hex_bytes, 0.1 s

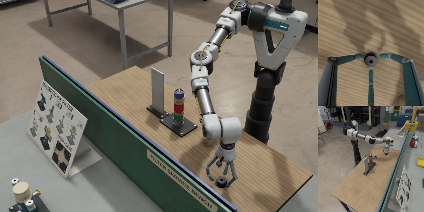R 261 1117 951, 0 100 1, -50 -1 86, 63, tips 0 -38 199, 32 19 199, -33 19 199. Base. Camera 1968, -1 60 80, 100 1 0

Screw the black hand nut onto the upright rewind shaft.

801801805800800800A29800800800800800800800800800800800800
